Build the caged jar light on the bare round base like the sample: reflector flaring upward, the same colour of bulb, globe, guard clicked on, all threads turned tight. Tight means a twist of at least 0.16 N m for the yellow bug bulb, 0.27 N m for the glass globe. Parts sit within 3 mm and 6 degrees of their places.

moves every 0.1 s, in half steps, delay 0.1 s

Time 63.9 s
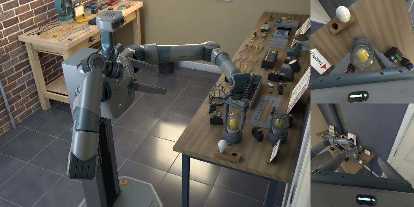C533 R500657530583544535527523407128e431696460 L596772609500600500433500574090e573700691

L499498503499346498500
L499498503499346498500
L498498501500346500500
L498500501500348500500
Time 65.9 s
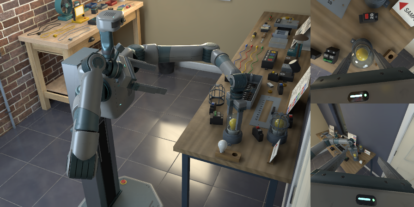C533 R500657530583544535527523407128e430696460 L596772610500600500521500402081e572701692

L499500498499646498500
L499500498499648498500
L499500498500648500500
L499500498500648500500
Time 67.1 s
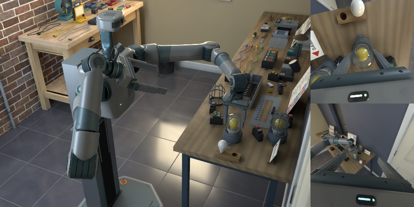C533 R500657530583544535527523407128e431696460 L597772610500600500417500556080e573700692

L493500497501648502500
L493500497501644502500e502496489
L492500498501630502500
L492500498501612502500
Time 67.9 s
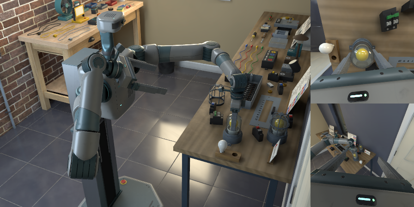C533 R500657530583544535527523407128e431696460 L597773610500600500534500594080e573699692

hold
hold
hold
hold
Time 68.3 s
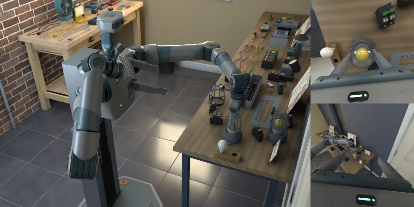C533 R500657530583544535527523407128e431696460 L597773610500600500542500591080e573699692

L493498500501504502516
L493494500
L497476502
L499454503500498500500
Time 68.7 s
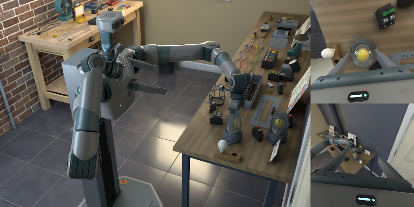C533 R500657530583544535527523407128e431696460 L596773609500600500543500590096e573699691

L499424506500480500500
L498398511499460498500
L496386527501430497500
L497390546499404496503
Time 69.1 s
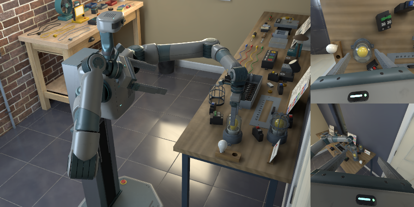C533 R500657530583544535527524407128e431696460 L596761610500600500532500595096e573695692

L498412572497386492500
L497436592497378488500e478462582
L496462609495376486500e473474596
L497482616494376485505
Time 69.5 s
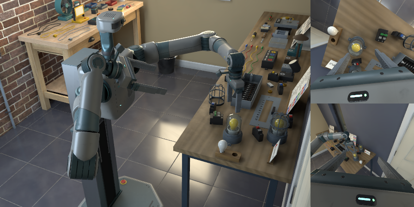C533 R500657530583543535527524407128e431696460 L596747621505600500474501596099e570687701

L497494620490376482500
L495500622488376482500
L495500622485376481500
L495500622482376481505
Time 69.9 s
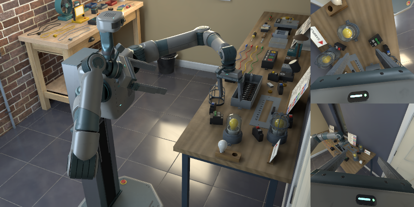C533 R500657530583544535527523407128e431696460 L596746639514599501420511559104e565686718

L497500620478376481500e441510605
L497500620475378481500
L496500619472378480500
L496498619471380479505
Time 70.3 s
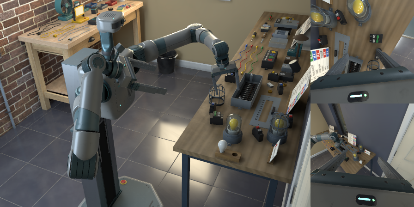C533 R500657530583544535527523407128e431696460 L595747658524597502403524495109e556688735

L494500620468380478500
L494500620465380478500
L494500620460382476500
L494500620457384476505
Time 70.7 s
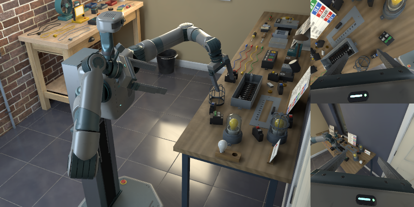C533 R500657530583544535527523407128e431696460 L595747676533594504430527434114e543691751

L495502622454384475500
L496510619455388477500
L495532607459406479500
L496554590469428483500
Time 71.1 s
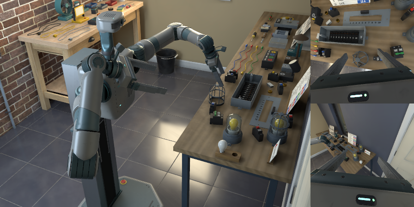C533 R500657531583544535527523407128e431696460 L595748695543590505486512402119e527695765

L496562561480456489500
L498556536489476495500
L498540516496490498500
hold
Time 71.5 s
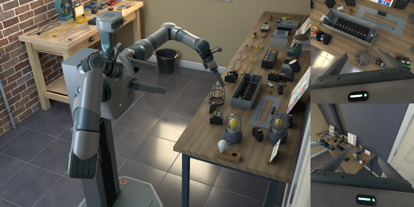C533 R500657531583544535527523407128e431696460 L594757705546588506512501401119e516697771

hold
hold
hold
hold
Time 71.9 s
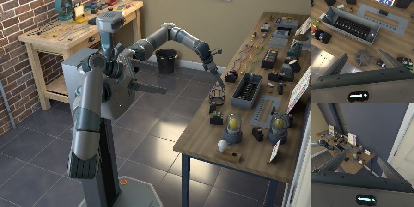C533 R500657531583544535527523407128e431696460 L594759705547588506513501401119e516697771

hold
hold
L497498499
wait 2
L497516499
L497536499
L496564501
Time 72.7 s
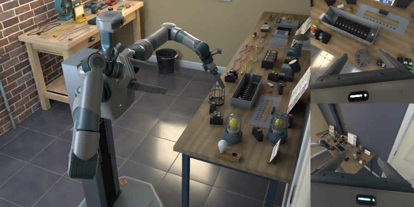C533 R500657531583544535527523407128e431696460 L594760705547588506512501401119e516697771

L496582501498500501500
L496586501
L496580501
L497566499
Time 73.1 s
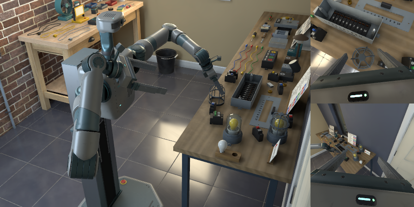C533 R500657531583544535527523407128e431696460 L594772705546589506513500401119e517698771

L497550499
L497530499
hold
hold
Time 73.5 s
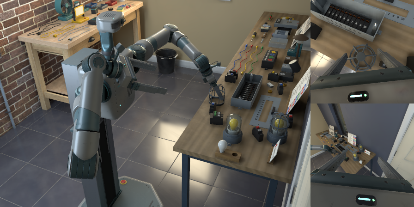C533 R500657531583544535527523407128e431696460 L594780705546589506512500401119e518699770

L498500501499500498467
hold
hold
hold
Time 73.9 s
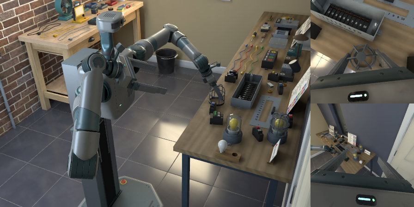C533 R500657531583544535527523407128e431696460 L594781705547588506512500401100e518699770

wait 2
L498476501
L498450501
L499412498
L499382496
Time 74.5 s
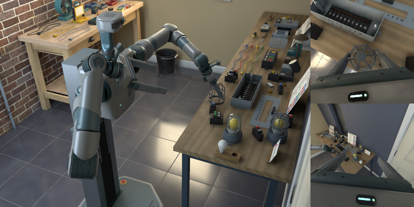C533 R500657531583544535527523407128e431696460 L594777705547588506513500401100e517699771

L499364484500504500500
L499358467500508500500
L501372437500514500500
L504392406500520500500
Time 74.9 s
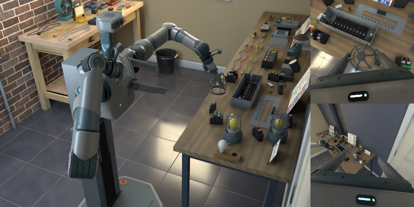C533 R500657531583544535527523407128e431696460 L594757702547588504510499401100e516697771

L505420378502524499500
L507446360502526499500
L507464350500526500500
Re502502499 L506474346500526500500e605464409
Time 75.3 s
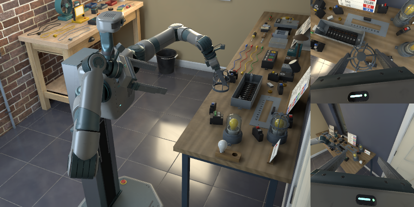C533 R500657530583544535527523407128e431696460 L596745684547588499498500400100e529696764

L505478344500526500500e602458404
L505480344500526500500e597458398
L505480344500528500500e593468388
L505482344500528500500e587476386
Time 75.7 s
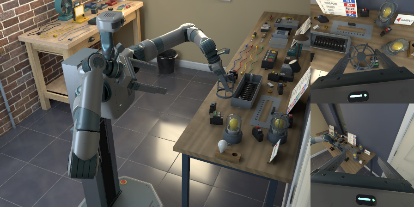C533 R500657530583544535527523407128e431696460 L597742660546589493484500401100e545691749

L505480344499526498500e580480383
L504482345499526498500e573484380
L504482345499526498500e567484377
L505486347497526499500e558486376
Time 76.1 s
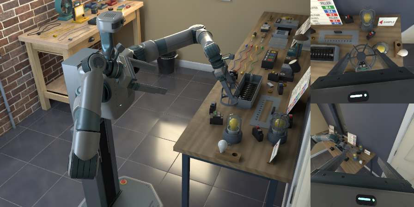C533 R500657530583544535527523407128e432696460 L598739635544589486470500405100e558688731

L504508357497524499500
L504534374497520499500
L501566410499514498500
L500588447
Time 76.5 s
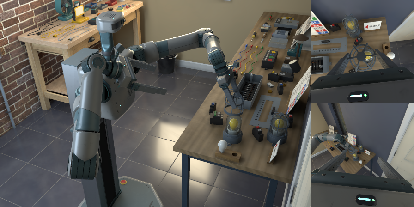C533 R500657530583544535527523407128e432696460 L600741613542589481458500409100e567687713

L499602477
L498604494
L497590499e502546496
L497570502
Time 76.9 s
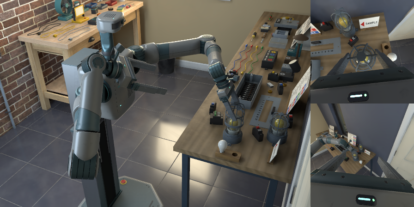C533 R500657530583544535527523407128e432696460 L600757608542588480456500410100e569695707

L497544502
L497526502
hold
hold
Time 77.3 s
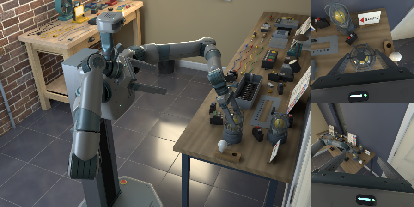C533 R500657530583544535527523407128e432696460 L600765608542588479456500410100e569699707

hold
L498498501
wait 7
L499498503
hold
hold
L498498504
L498500504
L498504504
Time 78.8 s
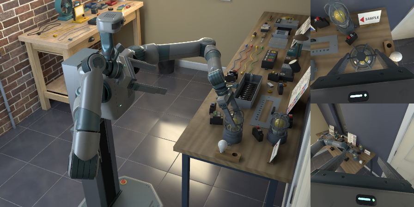C533 R500657530583544535527523407128e432696460 L600765608542588479456500410100e569700707

L498508504
L499512503
L499514503
L498514501
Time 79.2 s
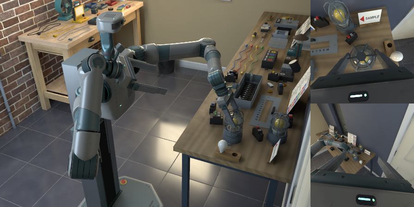C533 R500657530583544535527523407128e432696460 L600767608542588479456500410100e569701707

L498514501
L497514502
L497518502
L497524502
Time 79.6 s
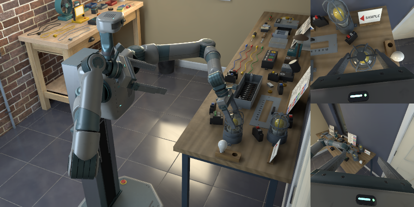C533 R500657530583544535527523407128e432696460 L600768608542588479456500410100e569702707

L497528502
L497534502
L496538501
L496542501
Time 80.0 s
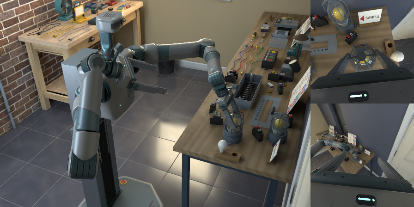C533 R500657530583543535527523407128e432696460 L600768609542588478456498410100e569702708

L494546502506500501500
L494550502
L502500499500500500500
hold
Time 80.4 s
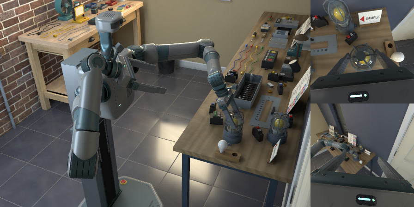C533 R500657531583543535527523407128e432696460 L601768609543587476456497410100e568703709

hold
hold
hold
hold
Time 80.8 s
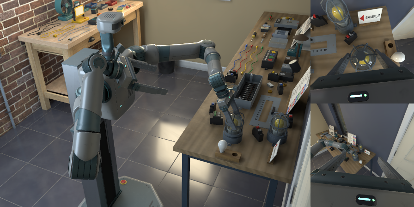C533 R501657530583544535527524407128e432696460 L601770608542588478456498410100e569703708

hold
L498492501
L498492501
L494492499502500499500
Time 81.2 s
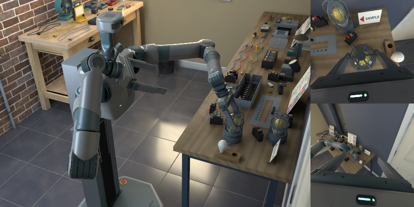C533 R500657530583544535527523407128e432696460 L601768608543587477456498410100e568703709

L492494498502500496500
L490502500
L493508500
L496512501
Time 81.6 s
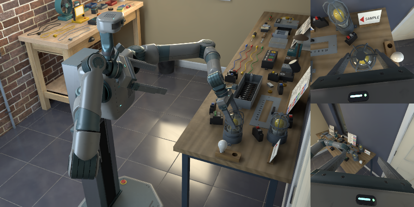C533 R500657530583544535527523407128e432696460 L600768608544587478456499410100e569703708

L497516502
R499500503 L497522502
L497526502
L499530503
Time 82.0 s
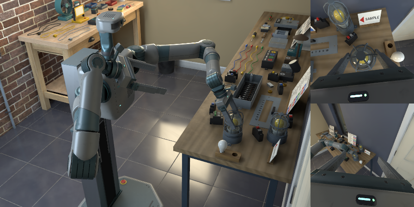C533 R500657530583543535527523407128e432696460 L600768608546586479456501410100e569703707

L499536503
L499540503
L499544503
L501550504
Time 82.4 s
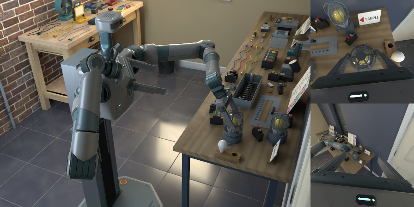C533 R499657530583543535527523407128e432696460 L600768608546586479456502410100e569704707

L501554504
L504502502500500500500
hold
hold
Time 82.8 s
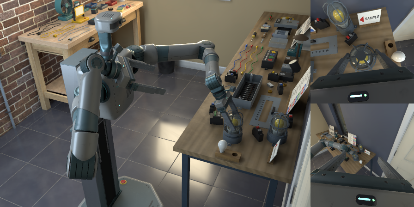C533 R499657530583543535527523407128e432697460 L600769607547586480456503410100e569705706

hold
hold
hold
hold
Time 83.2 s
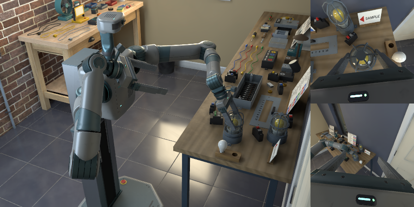C533 R500657530583544535527524407128e432696460 L600769608546586479456502410100e569705706

L498502501
L499506503
L499508503
L498508504
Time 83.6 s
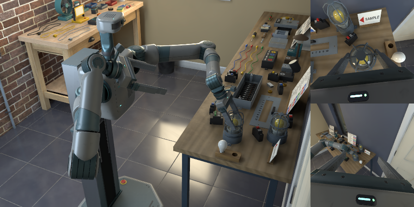C533 R500657530583544535527523407128e432696460 L600769607547586479456502410100e569704706

hold
L498508504500500500500
L499506503
hold
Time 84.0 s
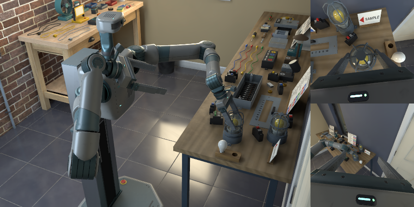C533 R500657530583543535527523407128e432696460 L600769607547586479456502410100e569705706

L497506502
hold
L495506503
hold
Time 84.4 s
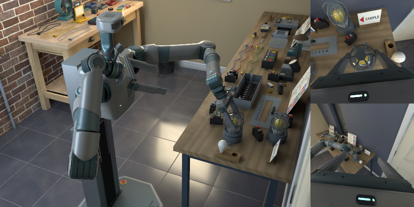C533 R500657530583544535527523407128e432696460 L600769607546586479456502410100e569705706

L496506505
L497506507
L499506506
hold
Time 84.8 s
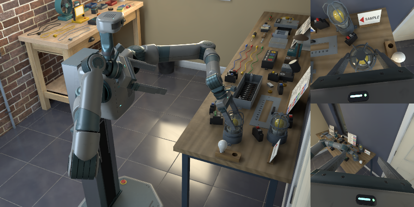C533 R500657530583544535527524407128e432696460 L600769607547586479456502410100e569705707

L499506503
hold
L500506500
hold
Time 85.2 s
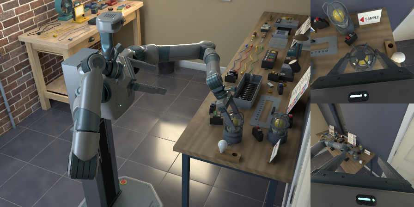C533 R500657530583543535527523407128e432696460 L600769607546586479456501410100e569705707

L497504499
hold
L497504499
L494506499
